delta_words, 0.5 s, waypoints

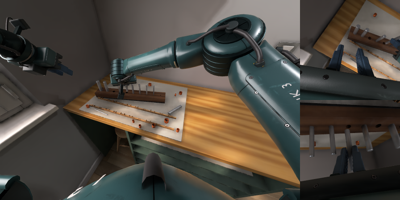R -134 306 476, -14 71 69, -98 1 -21, 11. L -339 183 368, 1 77 64, 100 -1 -1, 29. Base. Head 1 42. Camera 417, 0 67 74, 100 0 0

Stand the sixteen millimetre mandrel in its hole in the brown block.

R left 5 down 14 away 5 tipaway 0 close 11 L right 0 B500500500
